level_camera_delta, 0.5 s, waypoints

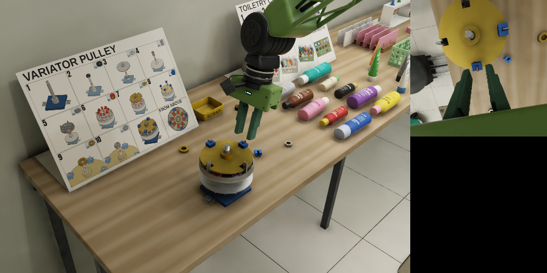R 92 567 802, -17 97 -17, -72 0 69, 25. Base. Camera 1495, 0 58 82, 100 0 0

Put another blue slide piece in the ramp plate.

R542559576520427491500 B501500500
